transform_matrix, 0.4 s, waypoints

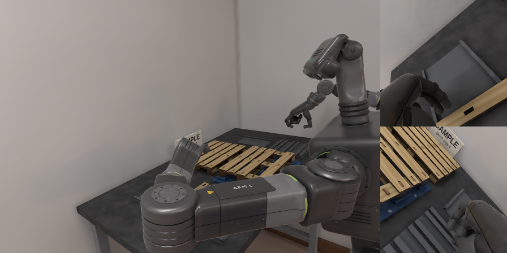R 346 -451 126, 0 0 -100, 96 30 0, 27, tips 16 18 107, 16 76 108, 6 44 74, -10 40 66, -22 39 59. L 522 235 44, 0 -1 -100, -100 0 0, 29, tips 15 -25 124, 24 -69 125, 6 -69 126, -10 -40 66, -21 -39 59. Base. Camera -46 737 502, 65 -71 -27, -75 -66 -8
right matrix: -0.295 0.955 0.002 0.346 0.955 0.295 0.004 -0.451 0.004 0.003 -1.000 0.126; gripper: 0.027; thumb: 0.016 0.018 0.107; index: 0.016 0.076 0.108; middle: 0.006 0.044 0.074; ring: -0.010 0.040 0.066; little: -0.022 0.039 0.059
left matrix: -0.002 -1.000 -0.005 0.522 -1.000 0.002 -0.010 0.235 0.010 0.005 -1.000 0.044; gripper: 0.029; thumb: 0.015 -0.025 0.124; index: 0.024 -0.069 0.125; middle: 0.006 -0.069 0.126; ring: -0.010 -0.040 0.066; little: -0.021 -0.039 0.059
base: 0.000 0.000 0.000

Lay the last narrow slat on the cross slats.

right matrix: -0.295 0.956 0.002 0.346 0.955 0.295 0.004 -0.451 0.004 0.003 -1.000 0.126
left matrix: -0.011 -1.000 -0.005 0.525 -1.000 0.011 -0.011 0.235 0.011 0.005 -1.000 0.021; gripper: 0.030; thumb: 0.015 -0.024 0.124; index: 0.024 -0.069 0.126; little: -0.021 -0.040 0.058
